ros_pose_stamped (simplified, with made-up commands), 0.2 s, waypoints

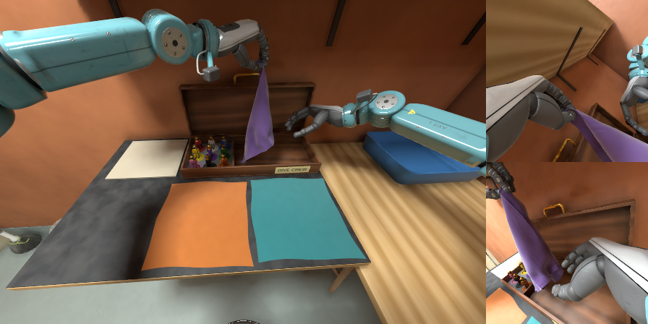R 616 -184 156, -17 83 -54, 98 21 1, 38, tips 15 20 124, 21 73 125, 4 73 125. L 650 -73 326, 46 -54 -71, -33 64 -70, 0, tips 15 -44 122, 21 -55 124, 4 -55 124. Base. Head -3 43. Camera 185 -4 426, 73 -4 -68, -5 -100 0
right_pose: {position: {x: 0.6161, y: -0.1844, z: 0.1559}, orientation: {x: -0.550, y: -0.683, z: -0.308, w: 0.371}}
right_gripper: {position: 0.0379}
right_thumb: {thumb_x: 0.0153, thumb_y: 0.0200, thumb_z: 0.1242}
right_index: {index_x: 0.0214, index_y: 0.0729, index_z: 0.1251}
right_middle: {middle_x: 0.0037, middle_y: 0.0729, middle_z: 0.1254}
left_pose: {position: {x: 0.6500, y: -0.0726, z: 0.3258}, orientation: {x: -0.246, y: 0.891, z: -0.347, w: 0.162}}
left_gripper: {position: 0.0000}
left_thumb: {thumb_x: 0.0153, thumb_y: -0.0441, thumb_z: 0.1218}
left_index: {index_x: 0.0208, index_y: -0.0547, index_z: 0.1242}
left_middle: {middle_x: 0.0041, middle_y: -0.0550, middle_z: 0.1235}
base: {forward: 0.0000, left: 0.0000, turn_left: 0.000}
head: {pan: -0.051, tilt: 0.750}

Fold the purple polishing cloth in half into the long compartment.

right_pose: {position: {x: 0.6166, y: -0.1818, z: 0.1553}, orientation: {x: -0.549, y: -0.683, z: -0.306, w: 0.372}}
right_thumb: {thumb_x: 0.0155, thumb_y: 0.0199, thumb_z: 0.1242}
right_index: {index_x: 0.0214, index_y: 0.0723, index_z: 0.1251}
right_middle: {middle_x: 0.0037, middle_y: 0.0733, middle_z: 0.1255}
left_pose: {position: {x: 0.6505, y: -0.0714, z: 0.3244}, orientation: {x: -0.214, y: 0.896, z: -0.357, w: 0.152}}
left_thumb: {thumb_x: 0.0168, thumb_y: -0.0519, thumb_z: 0.1187}
left_index: {index_x: 0.0203, index_y: -0.0474, index_z: 0.1213}
left_middle: {middle_x: 0.0042, middle_y: -0.0536, middle_z: 0.1229}
base: {forward: 0.0006, left: -0.0001, turn_left: 0.000}
head: {pan: -0.051, tilt: 0.747}
